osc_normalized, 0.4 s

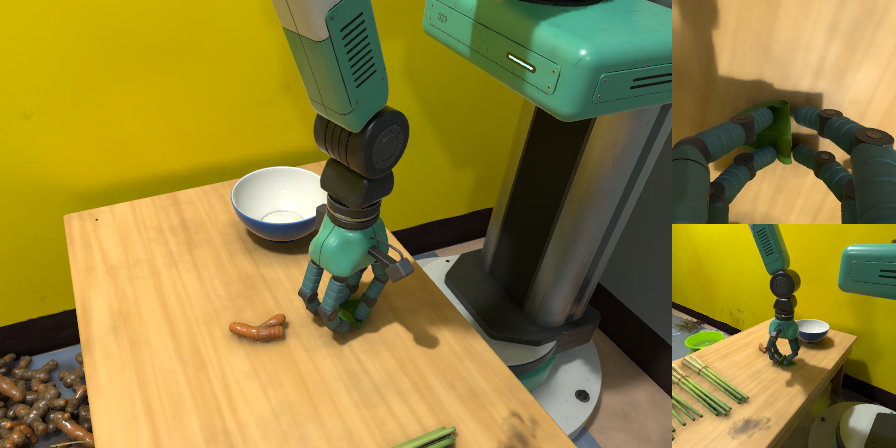R 348 101 15, 3 1 -100, 94 34 3, 16, tips 18 -16 146, 18 16 146, -18 15 146, -18 -15 145. Camera 566 527 523, -34 -71 -61, -92 39 5

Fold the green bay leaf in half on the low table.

[0.000, 0.000, 0.000, 0.000, 0.000, 0.000, 0.53, 0.000, -0.006, -0.004, 0.000, 0.025, 0.000, 0.000, 0.042, 0.006, 0.000, -0.035, 0.003]
